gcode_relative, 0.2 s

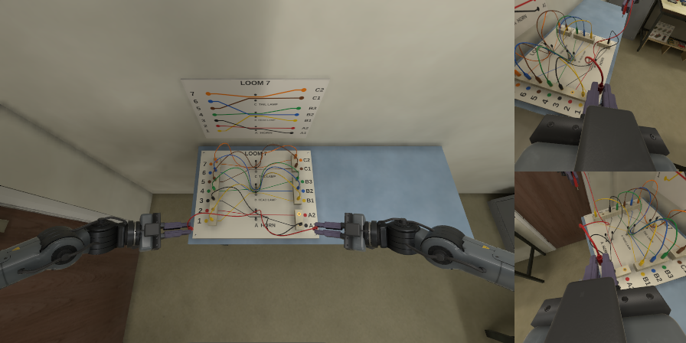R 289 -187 199, 15 86 -50, 99 -17 0, 10. L 289 214 198, 15 -85 -50, -99 -17 0, 10. Base. Head 0 69. Camera 216 0 860, 36 0 -93, 0 -100 0

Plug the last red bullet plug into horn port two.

T1 G91 G1 X0.1 Y2.9 Z-36.6 A0.0 B0.0 C0.0 S0.3
T2 G91 G1 X0.3 Y2.9 Z-36.0 A0.0 B0.0 C0.0 S0.0
